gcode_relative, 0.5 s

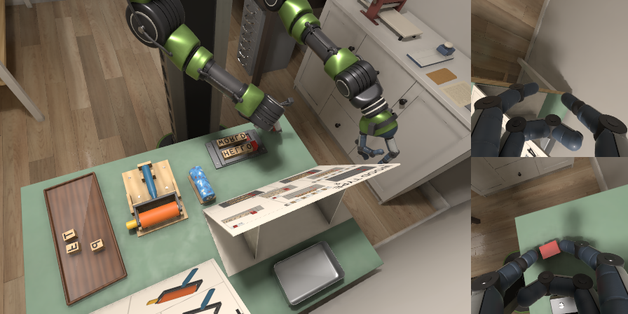R 290 155 35, -5 48 -88, 98 -13 -13, 7, tips 0 -24 145, 12 22 146, -12 -22 98. L 570 301 146, 48 9 -87, 82 30 48, 8, tips 0 24 146, 12 -23 147, -12 21 97. Base. Camera 726 -272 719, -44 30 -85, 40 91 12

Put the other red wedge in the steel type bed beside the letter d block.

T1 G91 G1 X-0.2 Y0.4 Z-2.0 A0.0 B0.0 C0.0 S0.9
T1 M100 (thumb) 0.0 5.1 0.0
T1 M100 (index) 0.0 -3.9 -0.3
T2 G91 G1 X0.0 Y0.0 Z0.0 A0.0 B0.0 C0.0 S8.0
